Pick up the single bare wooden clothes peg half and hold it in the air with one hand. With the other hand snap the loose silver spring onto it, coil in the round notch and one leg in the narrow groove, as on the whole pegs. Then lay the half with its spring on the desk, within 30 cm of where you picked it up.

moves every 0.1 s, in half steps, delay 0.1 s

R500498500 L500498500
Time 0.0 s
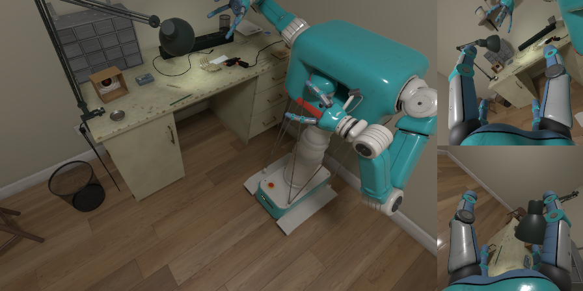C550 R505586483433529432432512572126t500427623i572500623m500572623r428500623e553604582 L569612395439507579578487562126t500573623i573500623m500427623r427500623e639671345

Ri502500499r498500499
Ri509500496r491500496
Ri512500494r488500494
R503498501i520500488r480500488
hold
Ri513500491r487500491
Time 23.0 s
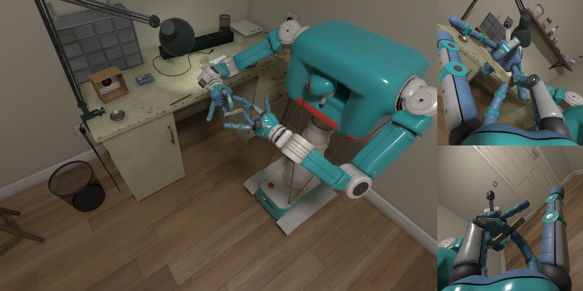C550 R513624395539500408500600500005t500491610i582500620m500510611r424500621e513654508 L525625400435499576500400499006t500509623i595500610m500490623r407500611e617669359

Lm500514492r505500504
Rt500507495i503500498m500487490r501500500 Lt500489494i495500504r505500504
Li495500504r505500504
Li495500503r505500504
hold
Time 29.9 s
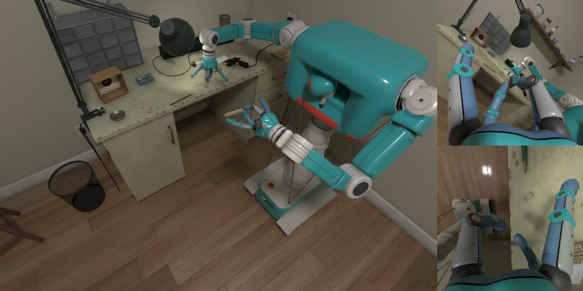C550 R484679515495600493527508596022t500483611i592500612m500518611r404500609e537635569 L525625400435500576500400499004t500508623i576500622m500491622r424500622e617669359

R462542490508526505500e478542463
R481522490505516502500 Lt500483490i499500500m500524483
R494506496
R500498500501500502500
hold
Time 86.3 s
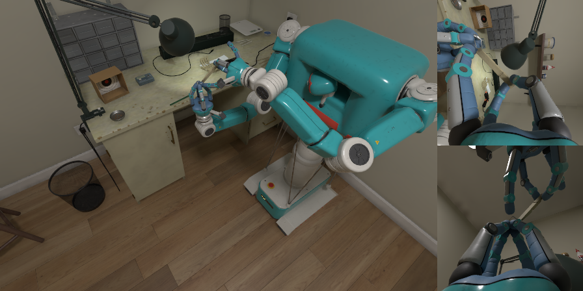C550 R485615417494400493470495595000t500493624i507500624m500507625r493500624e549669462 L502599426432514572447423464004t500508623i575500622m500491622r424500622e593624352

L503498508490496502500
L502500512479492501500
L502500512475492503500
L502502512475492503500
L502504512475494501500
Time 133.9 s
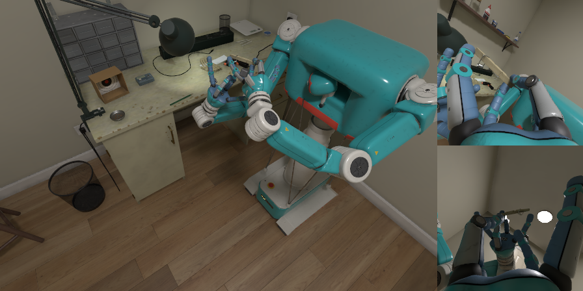C550 R515602414550413496455478414024t500480623i596500608m500517623r408500612e544664460 L530589411498479598523405480004t500508623i575500622m500491622r424500622e596632351

R532482499512472510500t500502499i501500500m500498499r496500496 L533488492500514500500
R531480497512472508500t500507498i498500501m500496498r497500497 L532486495500512500500
R533478496512472508500t500508498i496500504m500495497r499500500 L532486495500512500500
R535476498512472508500t500506498i493500506m500494497r503500502 L531488493501512502500
R533476498512472508500t500499502i503500497m500505503r495500496 L531488493501512502500
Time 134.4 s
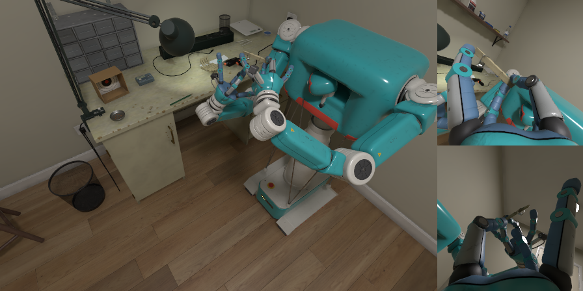C550 R523598413557418501482486403009t500486621i592500613m500509619r409500613e543663460 L539586408509479597520405477004t500508623i575500622m500491622r424500622e597632349

R533474498512472508500t500497501i504500496m500504502r495500496 L532488495500512500500
R533472496513472506500t500497503i503500497m500508504 L532488495500514500500
R533470496513472506500t500499501e495496498 L531488493500514500500
R535470496514470508500i504500496r499500499e495494498 L531486493501512502500
R535468496513472506500e498492494 L532488495501512502500
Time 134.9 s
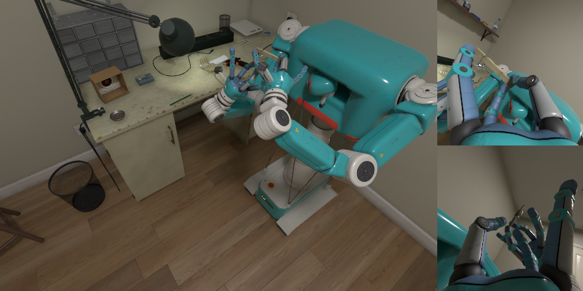C550 R532591412561421507507496400019t500483623i591500613m500516623r404500609e543662459 L546584406520479596518405475004t500508623i575500622m500491622r424500622e598632348

R535468496513474506500e506490487 L530488495500512500500
R531470497512474504500e515490482 L528490494500512500500
R525474497510478503500e516492481 L522490496500510500500
R518480498508486504500 L516492498500506500500
R513486500505492502500 L511494500500504500500
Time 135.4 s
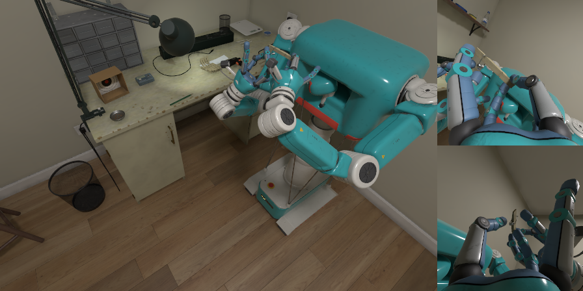C550 R540584411562423514531508405020t500483623i592500612m500517623r404500609e545659455 L554582404530478593515405473004t500508623i575500622m500491622r424500622e599632347

L506496500
hold
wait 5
R504496500t500501500m500497499
R504494500t500505498i503500498m500492497r502500502
R506494500500502500500t500501500i504500496m500498499r500500499
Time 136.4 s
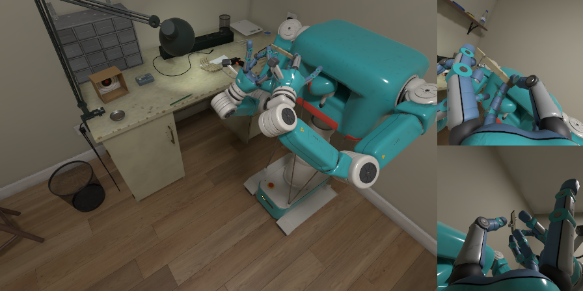C550 R540583410562423514532509406019t500484623i592500612m500516623r404500609e545659455 L554581404531478593515405473004t500508623i575500622m500491622r424500622e599632347

R507492502499504498500t500504499i503500498m500495498r501500501
R507492502499506498500t500501501i503500497m500501501r499500499
R506492500500506500500t500501499i501500499m500498499r499500499e496504506
R504494500500504500500t500500501i501500499m500501502r498500498e494502507
R503494503t500502499i500500501m500497499r499500499e497502503
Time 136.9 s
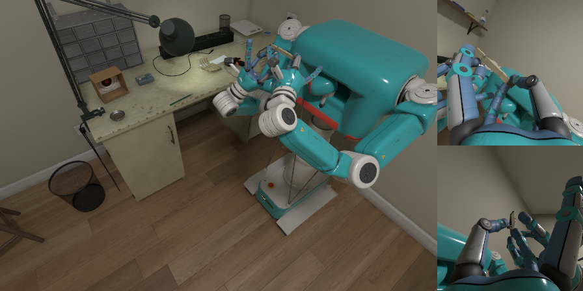C550 R542582410562423511528509404011t500487622i596500609m500512622r405500610e545660455 L554581404531478593515405473004t500508623i575500622m500491622r424500622e599632347

Rt500505498i496500504m500493497r501500501
Rt500499501i501500500m500501501r497500497
R502498499r497500497
Rt500497502i502500498r497500497
Ri502500498
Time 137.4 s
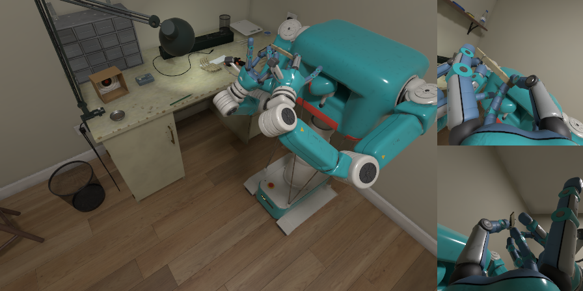C550 R542582410562422511528509404010t500487623i595500610m500511623r406500610e545660455 L554581404531478593515405473004t500508623i575500622m500491622r424500622e599632347

Ri502500498r498500498
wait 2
Rt500506500i502500498m500495500
Lm500522485
Rt500506500m500494500
Rt500506499m500494499
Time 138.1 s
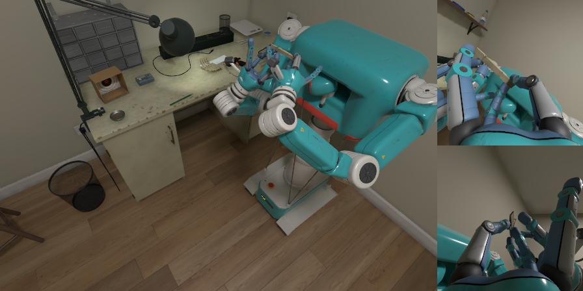C550 R542582410562422511528509404004t500492624i594500611m500509624r406500611e545660455 L554581404531478593515405473004t500508623i575500622m500491622r424500622e599632347

Rt500503498m500495497
Rt500509494i500500499m500487491r499500499
Rt500514490i498500502m500479485r502500502
Rt500515489i495500504m500478484r505500504
Rt500514490i495500504m500479486r506500504
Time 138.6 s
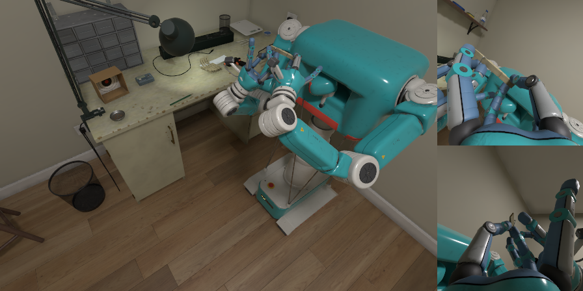C550 R542582410562422511528509404000t500494622i592500613m500506622r408500612e545660455 L554581404531478593515405473004t500508623i575500622m500491622r424500622e599632347

Rt500514491i495500504r506500504
Ri496500503r505500504
Ri497500502r506500504
hold
hold
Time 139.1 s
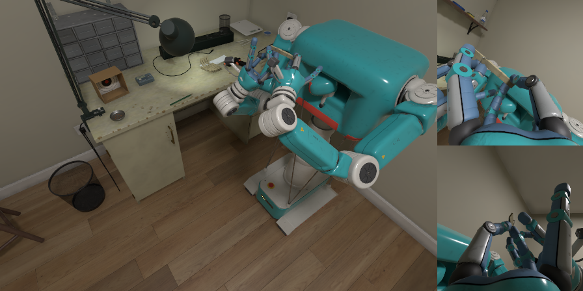C550 R542582410562422511528509404000t500494622i586500617m500506622r416500618e545660455 L554581404531478593515405473004t500508623i575500622m500491622r424500622e599632347

Ri499500501m500481487r502500501
hold
Ri498500501r502500501
Ri499500500r502500501
hold
R503496503500502500500i498500501r502500501
R501496504500504500500i496500502r502500501
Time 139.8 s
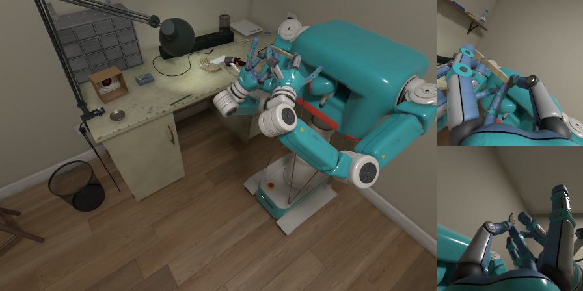C550 R542581410562422511528509404000t500494622i583500618m500506622r420500620e545660455 L554581404531478593515405473004t500508623i575500622m500491622r424500622e599632347

R501496502501508502500
R501496502503510503500i496500502
R501496504503512503500i496500502r501500500
R501496504503514503500
R501494504504518505500
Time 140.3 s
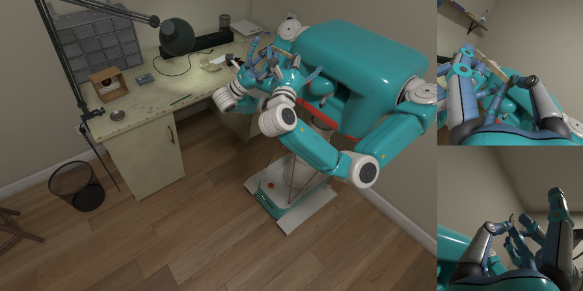C550 R542581410564424503519511402000t500494622i578500621m500506622r422500621e544661457 L554581404531478593515405473004t500508623i575500622m500491622r424500622e599632347

R500494504504520505500i498500501r502500501
R500496504504524505500
R500496504504526505500
R502496506502526506500
R502496506502528506500
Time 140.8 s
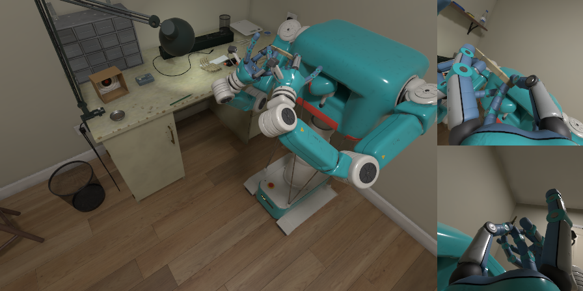C550 R541580411567427486497515401000t500497621i576500622m500507623r424500622e542664462 L554581404531478593515405473004t500508623i575500622m500491622r424500622e599632347

R500496506502528506500t500510494m500478485
R500496506502528506500
R500498504504526505500
R501498504504524505500
R501496504501520504500t500509494m500478483
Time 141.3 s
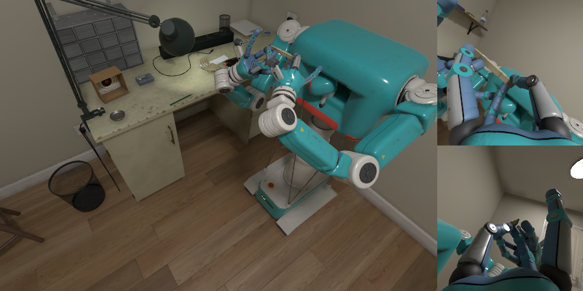C550 R541580411564431466469518407000t500497621i576500622m500507623r425500622e541668469 L554581404531478593515405473004t500508623i575500622m500491622r424500622e599632347

R501496504501514504500
R501496502501508502500
R501498502
hold
hold
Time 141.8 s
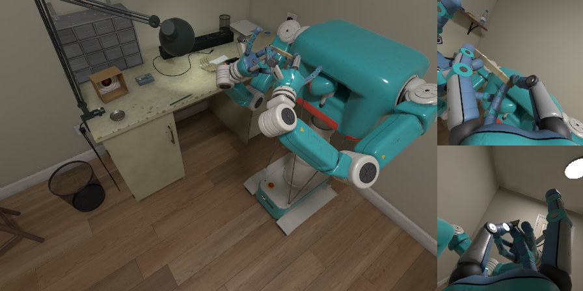C550 R541580412562432461462517409000t500497621i576500622m500506623r425500622e540669470 L554581404531478593515405473004t500508623i575500622m500491622r424500622e599632347

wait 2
Rt500505497m500488493
Rt500501500m500499500
R501496502500504500500t500499500m500501500
R501496502499506503500
R503498503499510503500
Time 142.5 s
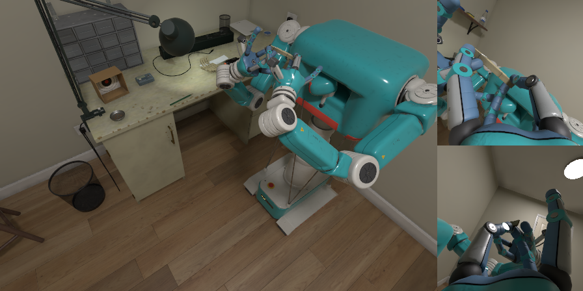C550 R541580412562432460460517410000t500495622i576500622m500509624r425500622e540669471 L554581404531478593515405473004t500508623i575500622m500491622r424500622e599632347

R503496503497514503500m500498499
R503496501497516503500m500497499
R501496502498518505500t500502499
R503496503498520505500m500496498
R503496501497520503500
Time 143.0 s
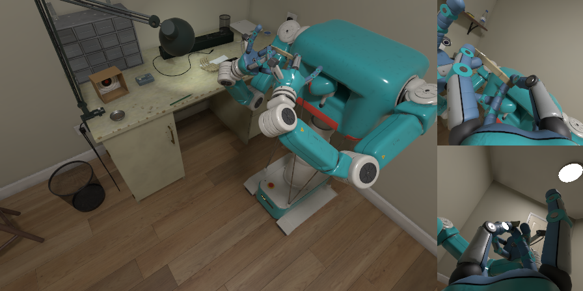C550 R541580412558434453447514416001t500495621i576500622m500509624r425500622e541671472 L554581404531478593515405473004t500508623i575500622m500491622r424500622e599632347

R503496501497520503500
R501496502497518503500t500502499m500495497 Lt500481488m500522486
R501496502497514503500
R503496501499512503500t500503499
R503498501499508503500m500494497
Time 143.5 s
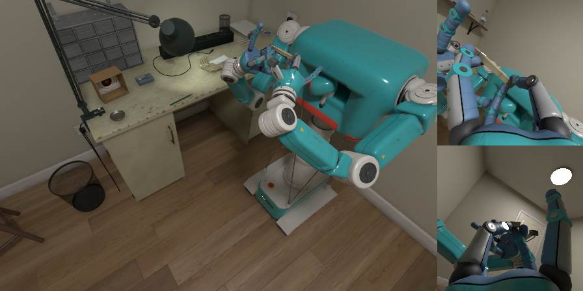C550 R541579411551434445433510426001t500495621i576500622m500509624r425500622e542673475 L554581404531478593515405473004t500508623i575500622m500490623r424500622e599632347

R501498502
Rt500503498m500493496
hold
Rm500492496
hold
